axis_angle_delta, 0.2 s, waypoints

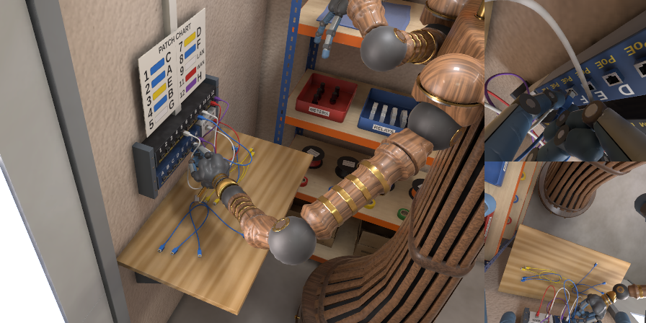R 356 -165 593, -19 14 -97, 43 90 5, 195, tips 0 -118 175, 118 0 175, 0 125 171, -125 0 171. L 780 119 216, 76 -65 -8, 64 76 -9, 0, tips 0 -21 146, 13 -1 181, 0 24 104, -13 0 181. Base. Camera 266 1226 1254, 22 -72 -66, -94 -34 5

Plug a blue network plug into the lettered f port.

right position: 0.0 0.0 0.0; thumb: 0.0 -0.1 0.0; index: 0.0 0.0 0.0; middle: 0.0 0.0 0.0; ring: 0.0 0.0 0.0
left position: 0.1 -0.2 0.0; rotation: 0.22 -0.98 -0.01 2.6; thumb: 0.0 -0.5 -0.6; index: -1.6 0.0 -0.9; middle: 0.0 0.0 0.6; ring: 1.5 0.0 -0.9
base: 0.0 0.0 0.0
